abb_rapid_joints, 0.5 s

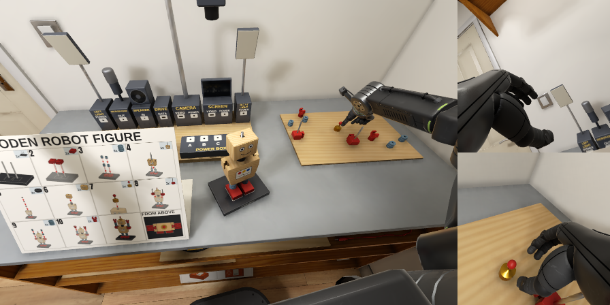R joints 98 64 -120 63 64 -52 97, 587 -599 896, 25 7 -97, 25 -97 0, 35, tips 13 16 104, 20 63 105, 5 63 105, -8 33 55, -18 33 50. L joints 142 110 -116 137 48 -39 54, 460 361 1183, 78 -19 -59, -62 -13 -77, 50, tips 13 -8 104, 17 -71 106, 3 -70 105, -11 -71 102, -23 -72 92. Torso joints 685. Base. Head -12 48. Camera 129 -17 1353, 65 -14 -74, -21 -98 0
T_ROB_R: MoveAbsJ [97.6,63.6,-120.0,63.1,64.1,-51.9,96.8], vmax, fine, tool0;
T_ROB_R: g_MoveTo 34.5;
T_ROB_R: Set_thumb [12.7,16.2,104.1];
T_ROB_R: Set_index [19.8,63.3,105.0];
T_ROB_R: Set_middle [5.0,63.3,105.1];
T_ROB_R: Set_ring [-7.9,33.3,55.3];
T_ROB_R: Set_little [-18.2,33.1,50.3];
T_ROB_L: MoveAbsJ [141.7,110.2,-116.0,137.0,47.5,-39.1,54.5], vmax, fine, tool0;
T_ROB_L: g_MoveTo 49.6;
T_ROB_L: Set_thumb [12.5,-8.1,104.3];
T_ROB_L: Set_index [17.4,-70.7,105.6];
T_ROB_L: Set_middle [3.2,-69.8,104.8];
T_ROB_L: Set_ring [-10.6,-70.7,102.2];
T_ROB_L: Set_little [-23.1,-72.0,91.7];
Set_torso [684.9];
Set_base [0.0,0.0,0.0];
Set_head [-12.4,48.0];

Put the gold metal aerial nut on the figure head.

T_ROB_R: MoveAbsJ [93.8,59.4,-119.5,57.9,65.6,-49.6,97.2], vmax, fine, tool0;
T_ROB_R: g_MoveTo 34.8;
T_ROB_R: Set_thumb [12.0,15.8,104.5];
T_ROB_R: Set_index [20.3,63.0,105.1];
T_ROB_R: Set_middle [5.4,63.1,105.1];
T_ROB_R: Set_little [-18.1,33.2,50.3];
T_ROB_L: MoveAbsJ [141.7,110.1,-116.1,137.0,47.5,-39.0,54.6], vmax, fine, tool0;
T_ROB_L: Set_thumb [12.5,-8.2,104.2];
T_ROB_L: Set_index [17.9,-70.8,105.6];
T_ROB_L: Set_middle [3.2,-70.3,105.3];
T_ROB_L: Set_ring [-10.6,-71.0,102.2];
T_ROB_L: Set_little [-23.2,-72.0,91.8];
